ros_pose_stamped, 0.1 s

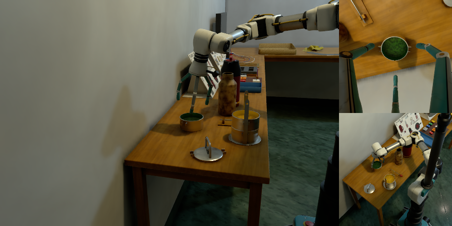R 623 -117 119, 20 -7 -98, 73 67 11, 138, tips 0 -76 200, 65 38 200, -65 38 200. Camera 333 1051 523, 30 -89 -35, -95 -31 -4
pose: {position: {x: 0.6229, y: -0.1166, z: 0.1192}, orientation: {x: 0.406, y: 0.907, z: 0.009, w: 0.109}}
gripper: {position: 0.1377}
thumb: {thumb_x: 0.0000, thumb_y: -0.0755, thumb_z: 0.1996}
index: {index_x: 0.0649, index_y: 0.0376, index_z: 0.1999}
middle: {middle_x: -0.0651, middle_y: 0.0378, middle_z: 0.1998}

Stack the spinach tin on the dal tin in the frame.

pose: {position: {x: 0.6288, y: -0.1214, z: 0.1178}, orientation: {x: 0.410, y: 0.905, z: 0.013, w: 0.110}}
gripper: {position: 0.1383}
thumb: {thumb_x: 0.0000, thumb_y: -0.0757, thumb_z: 0.1996}
index: {index_x: 0.0652, index_y: 0.0378, index_z: 0.1998}
middle: {middle_x: -0.0648, middle_y: 0.0372, middle_z: 0.1997}
